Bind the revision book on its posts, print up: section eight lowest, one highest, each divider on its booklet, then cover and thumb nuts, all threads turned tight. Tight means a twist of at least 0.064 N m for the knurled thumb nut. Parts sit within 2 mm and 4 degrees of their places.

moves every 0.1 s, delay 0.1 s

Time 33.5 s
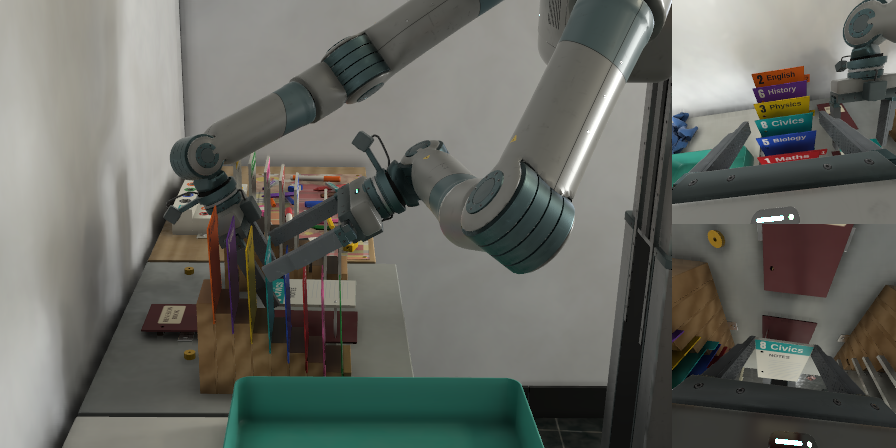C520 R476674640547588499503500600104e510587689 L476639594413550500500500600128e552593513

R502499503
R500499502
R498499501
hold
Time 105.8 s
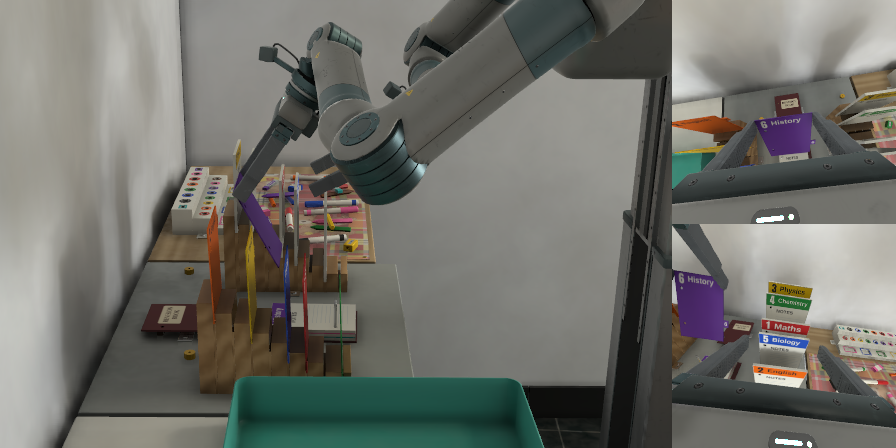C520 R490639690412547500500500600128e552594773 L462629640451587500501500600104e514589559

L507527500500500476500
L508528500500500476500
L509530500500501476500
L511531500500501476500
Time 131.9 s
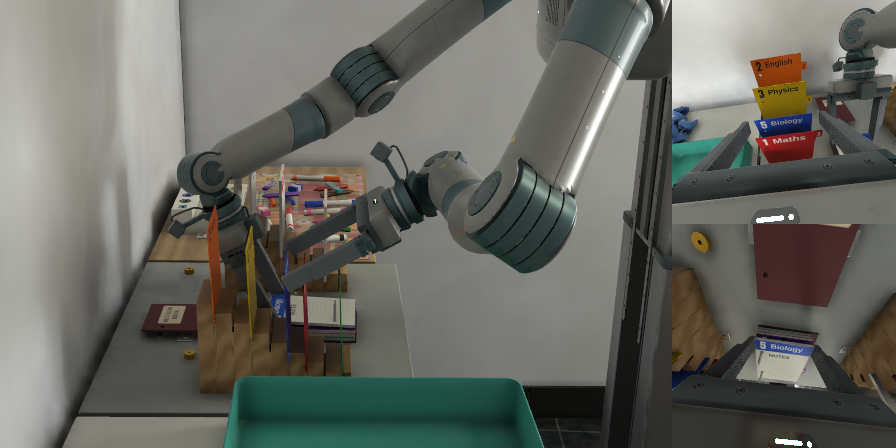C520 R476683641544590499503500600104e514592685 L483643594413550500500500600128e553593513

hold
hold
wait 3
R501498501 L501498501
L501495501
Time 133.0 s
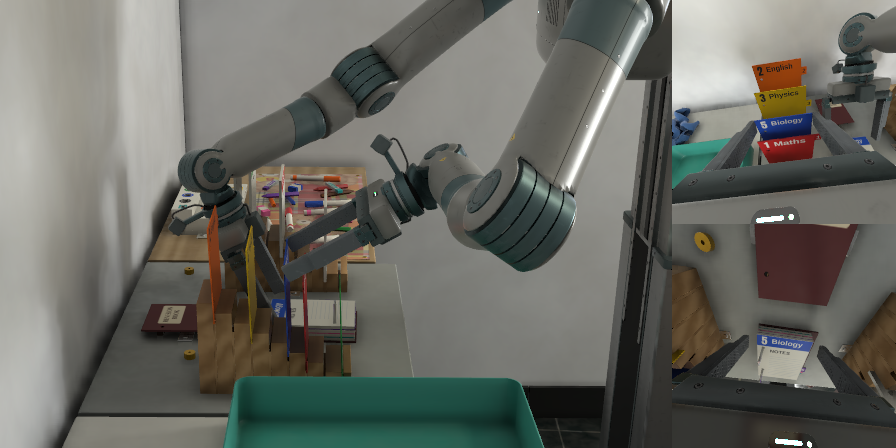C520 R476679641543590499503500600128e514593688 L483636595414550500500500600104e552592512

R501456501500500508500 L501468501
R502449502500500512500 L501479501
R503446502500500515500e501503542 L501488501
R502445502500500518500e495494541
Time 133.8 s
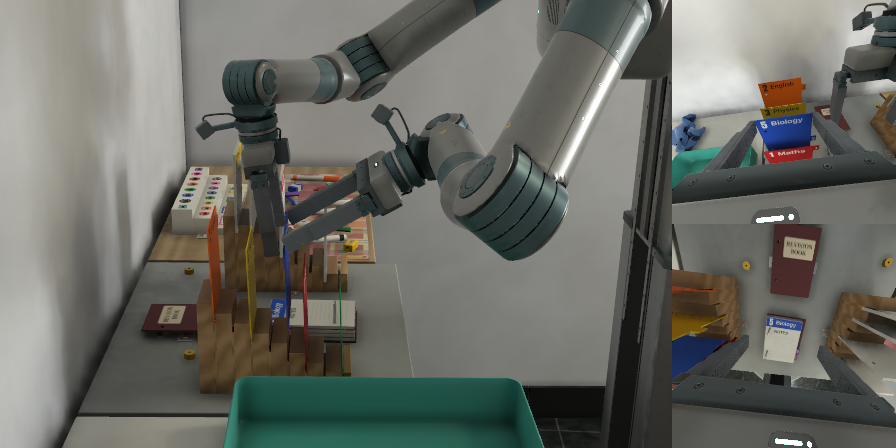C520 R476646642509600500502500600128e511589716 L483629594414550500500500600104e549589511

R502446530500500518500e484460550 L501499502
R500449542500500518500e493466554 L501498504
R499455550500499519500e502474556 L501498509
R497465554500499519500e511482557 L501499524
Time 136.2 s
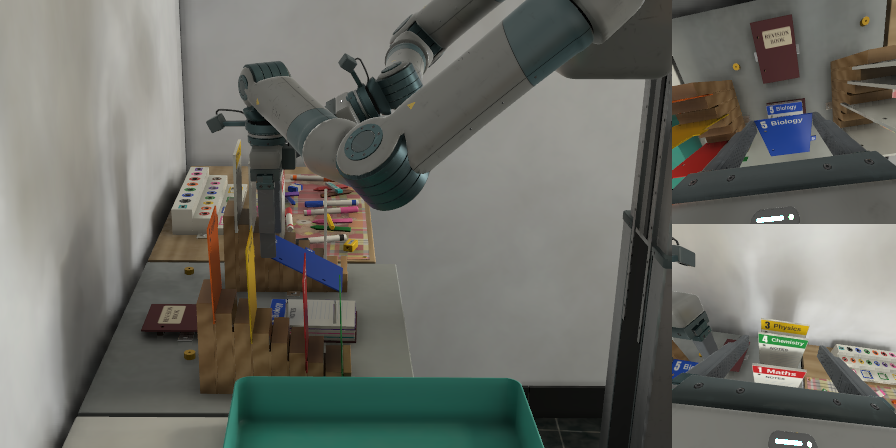C520 R470627690412547500500500600128e545589773 L474655641509600499502500600104e516595572

L509529500500501476500
L510529500500500476500
L511528500499500478500
L511522500499500483500
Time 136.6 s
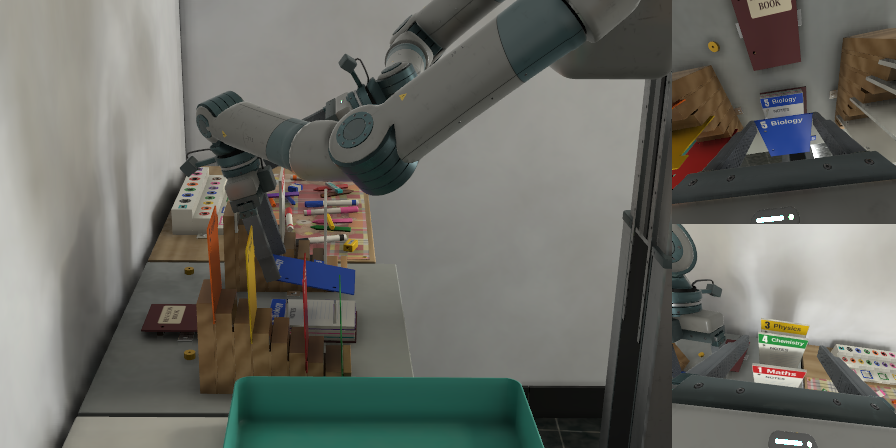C520 R470627690412547500500500600128e545589773 L477665641537593499503500600104e514593584

L509515499499500489500
L506507498500500494500
L503503498
hold
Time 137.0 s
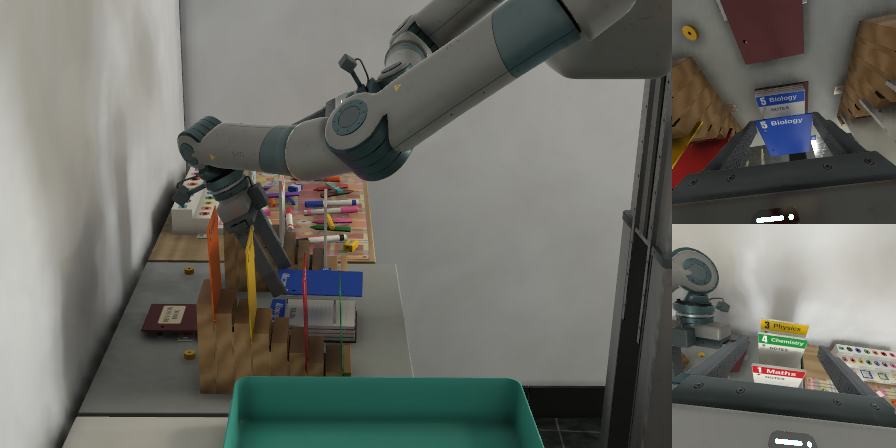C520 R470627690412547500500500600128e545589773 L479669641547588499503500600104e513592590

hold
hold
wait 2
R501499498 L502499498
R501499497 L502499497
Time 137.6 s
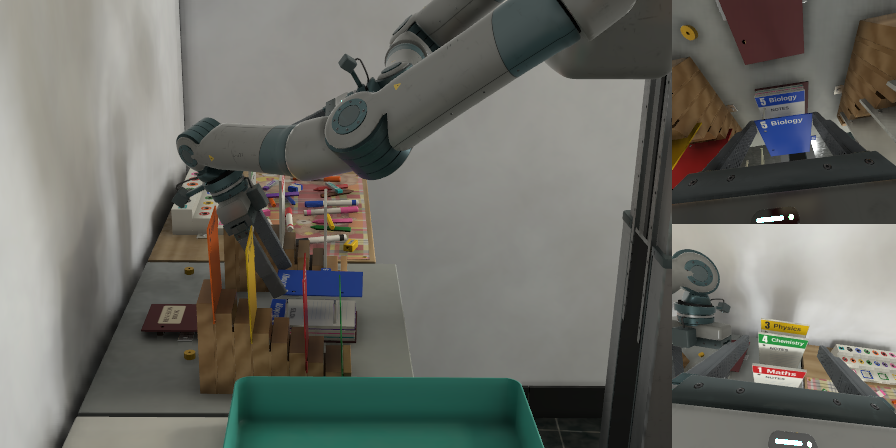C520 R470627690412547500500500600128e545589773 L479669641547588499503500600104e513591591

hold
hold
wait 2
R500499499 L501499499
R498500499 L499500499
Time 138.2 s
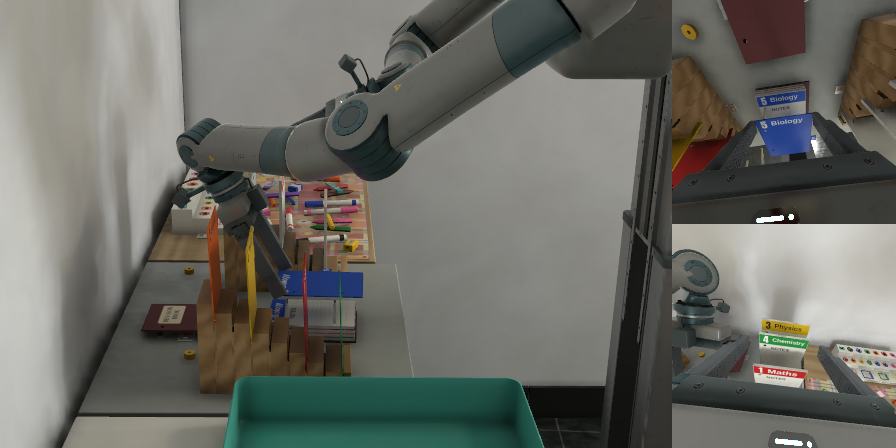C520 R470627689412547500500500600128e545589772 L479669641547588499503500600104e513592590

R497501498 L497500499
R496502499e494497498 L496501499
R496502499e494497498 L496501499
R495502499501500499500 L497501499
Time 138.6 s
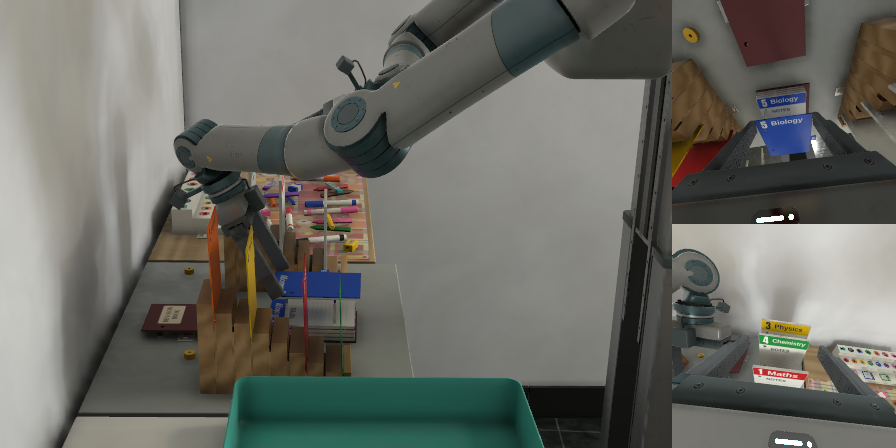C520 R468628689412547500500500600128e544589772 L477670641547588499503500600104e512591592

R496502499 L497502499499500500500
R496501499 L498503499
R495501499500500500500 L499504499
R495502499 L500505499
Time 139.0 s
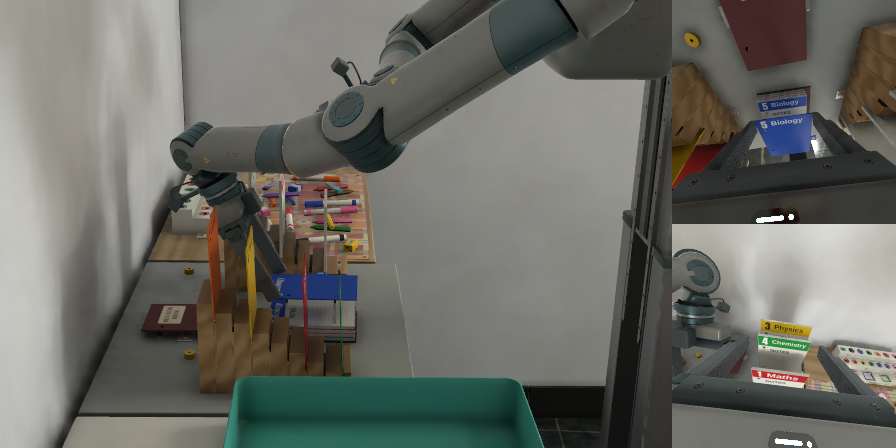C520 R466629689412548500500500600128e543589772 L476671641547588498503501600104e512589595

R495502499 L500505499
R496502499 L501505499
R495502499 L501504499
R495502499 L500502499
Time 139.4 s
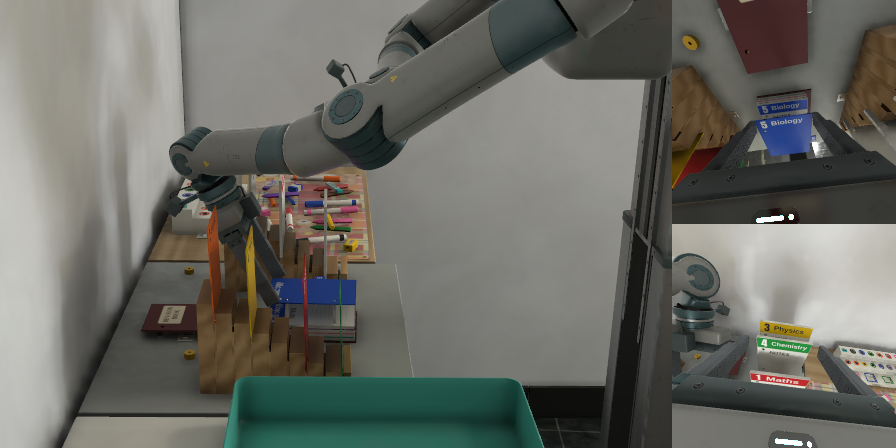C520 R464630689412548500500500600128e542589771 L476673641547588498503501600104e512589596

R495502499
R496502499 L501499499
R497501499 L503499498
R498500499 L505499499
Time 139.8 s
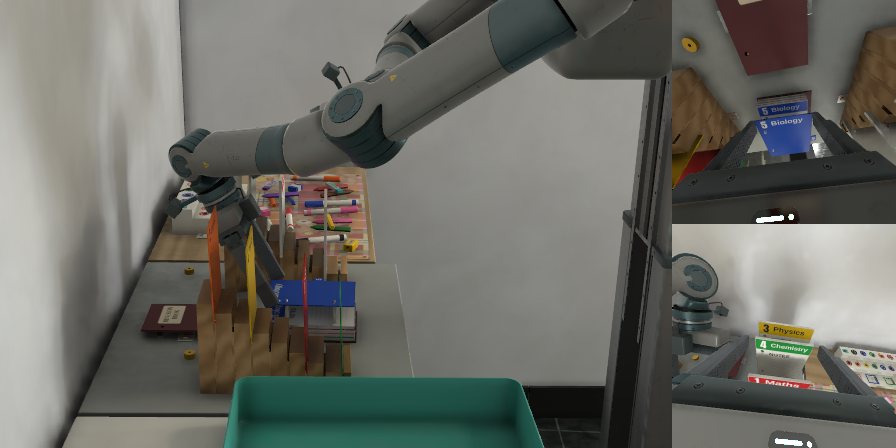C520 R462631689412548500500500600128e542589771 L476674641547588498503501600104e512589597

L504499499
L502499500
L500499500
L499499500501500500500
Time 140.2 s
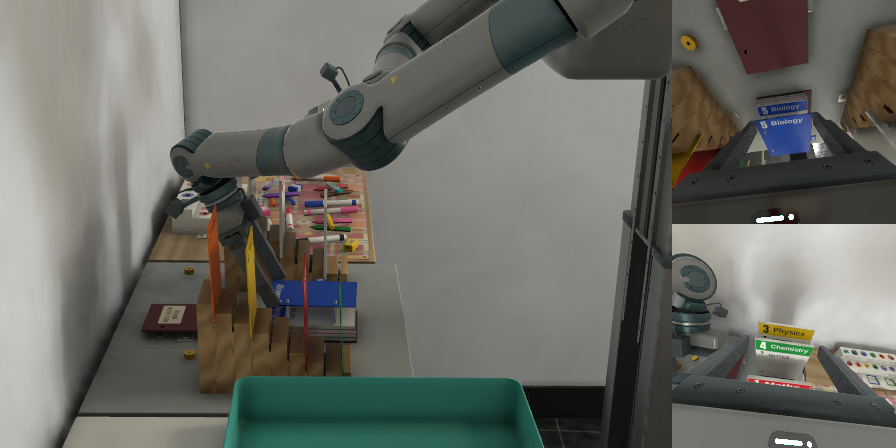C520 R462631689412548500500500600128e542589771 L476674641547588498503501600104e512589597

L499499499
L501499498
L503499498
L504500498
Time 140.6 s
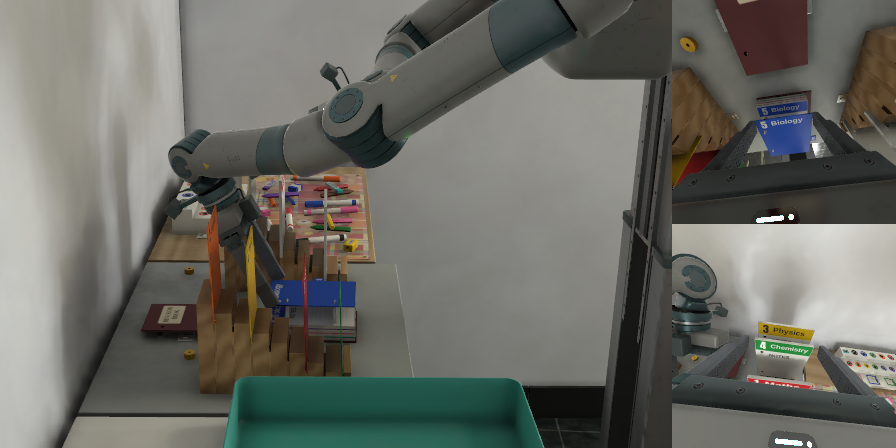C520 R462631689412548500500500600128e542589771 L476674641547588498503500600104e512589596

L504499499
L502499500
L500499500
L499499500
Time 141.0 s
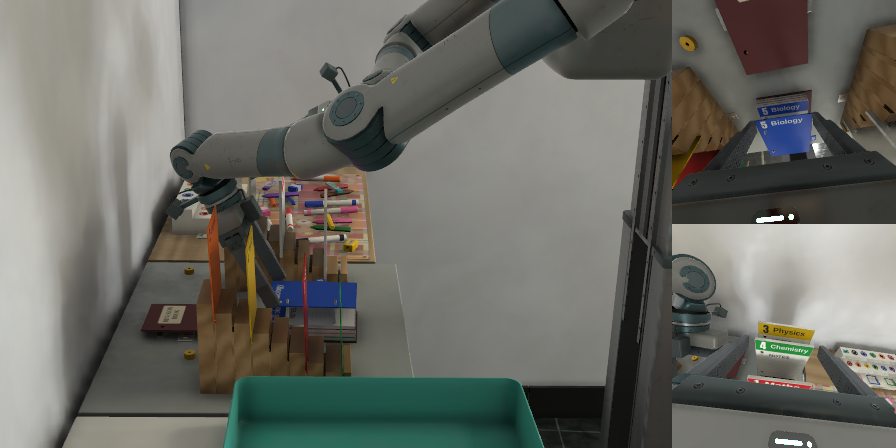C520 R462631689412548500500500600128e542589771 L476674641547588498503500600104e512590596

L499499499
L501499498
L502500498
L502501498
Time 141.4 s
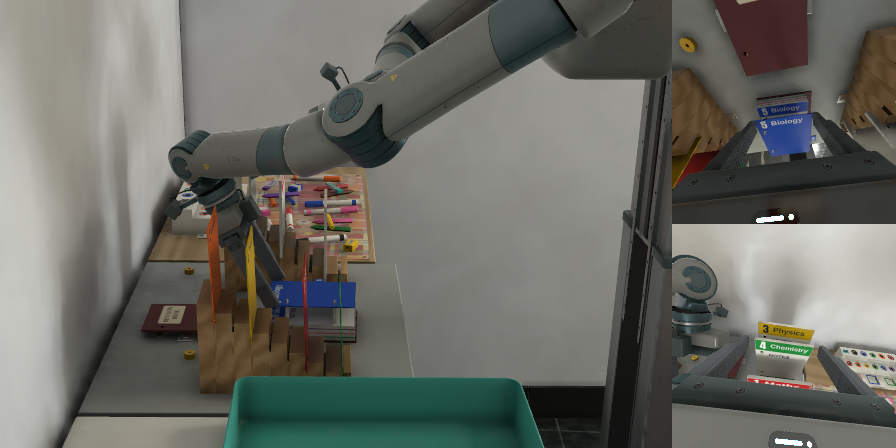C520 R462631689412548500500500600128e542589771 L476674641547588498503500600104e512589597

L502501499
hold
hold
L502499499
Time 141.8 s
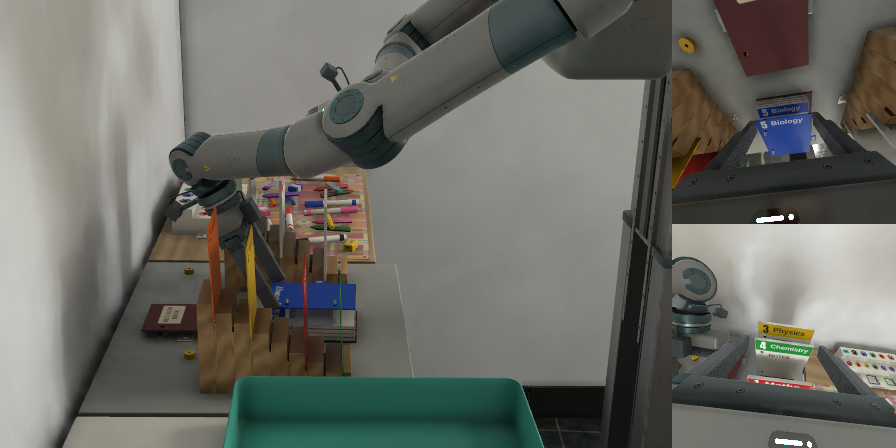C520 R462631689412548500500500600128e542589771 L476675641547588498503500600104e512589597

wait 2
L502507499500500501500
L502514499500500502500
L502517499500500503500
L501514499500500503500
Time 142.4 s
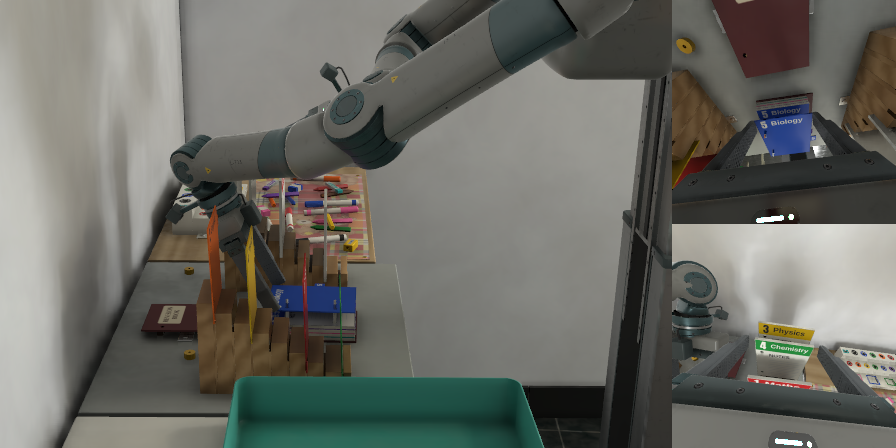C520 R462631689412548500500500600128e542589771 L476678641546589498503500600104e513590599

L501508499
hold
hold
hold
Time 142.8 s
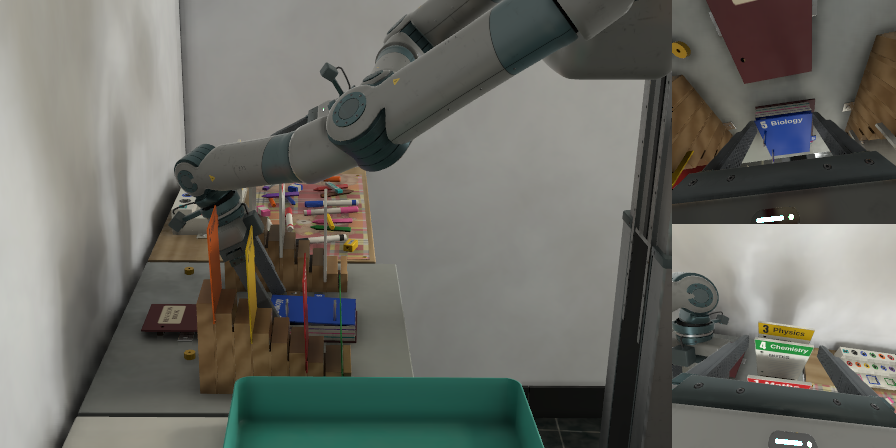C520 R462631689412548500500500600128e542589771 L476681641544590498503501600104e514591599

R501499499500500500468 L502499499500500500524
hold
hold
hold
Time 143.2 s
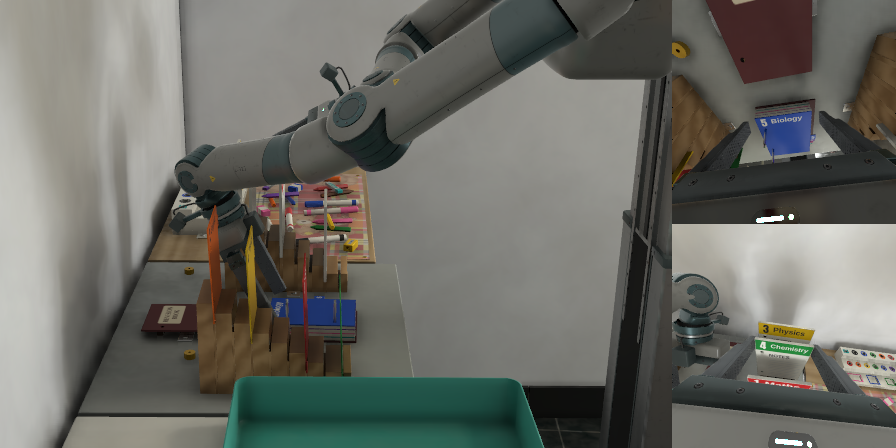C520 R462631689412548500500500600104e542589771 L476681641545590498503501600128e514591599

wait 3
R501495499
R501490499 L501496499
R501479499 L502489499
R501469499e491487503 L502479499500500501500
R502466499e490486503 L502468499500500504500e498502469
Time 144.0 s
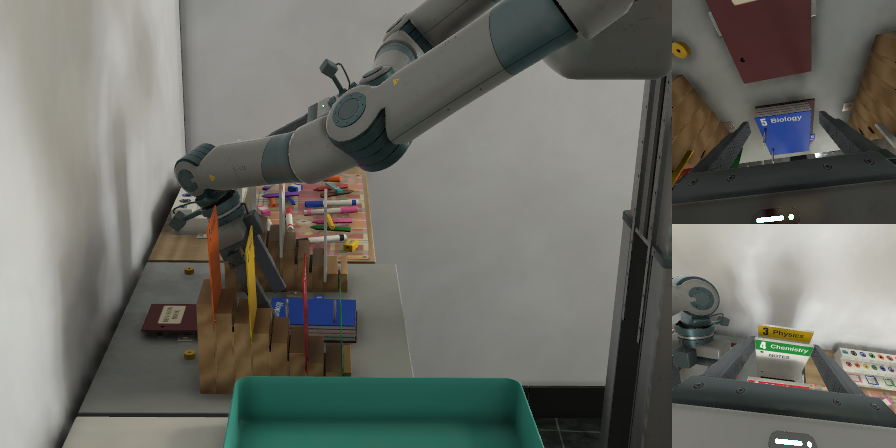C520 R462627689412548500500500600104e540587771 L476680641544590498503501600128e513591597

R502469499e490487502 L503459499501500507500e499503460
R501478498 L508454498501500510500
R501486498 L513453498501500513500
L519453498501499515500e502500451
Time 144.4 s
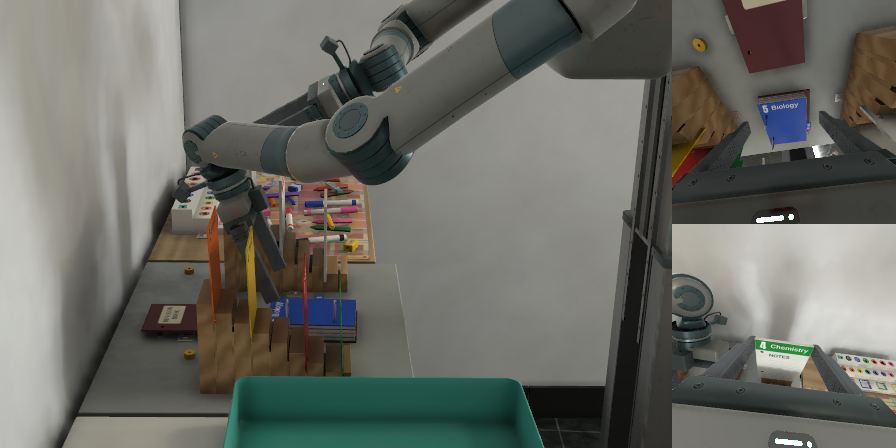C520 R462618689412548500500500600104e538584772 L477667641536593498503500600128e514594581

L526452498501499516500e496489449
L534454495501499516500e494482449
R501499496 L541459488501500516500e496480447
R501499488 L546468478501500517500e505488448
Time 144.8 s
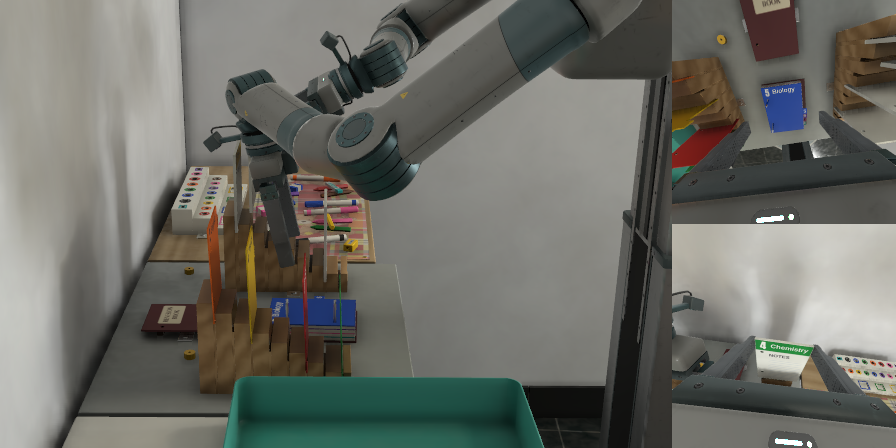C520 R462617689412548500500500600104e538584772 L485651640517599499502500600128e514590563

R501499472 L548478466500500518500e515497445
R501499455 L548488457501500518500e525504444
R502499440 L544495451501499518500e531505442
R502499433500500499500 L537498448501499518500
